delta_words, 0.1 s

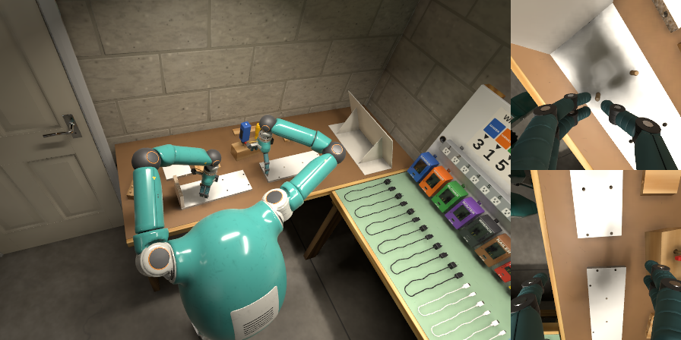R 155 1064 947, 0 100 1, -39 -1 92, 126, tips 0 -78 143, 12 77 145, -12 77 145. L -88 1175 816, -11 99 -6, 25 8 97, 13, tips 0 16 146, 12 -15 147, -12 -15 147. Base. Camera 1234, 9 77 64, 99 -12 0

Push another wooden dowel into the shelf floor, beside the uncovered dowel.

R right 0t500501500i500499500m500500500 L left 8 up 6 near 10 tipaway 3 tipright 4 close 1t500500500i500500500m500501500 B500500500
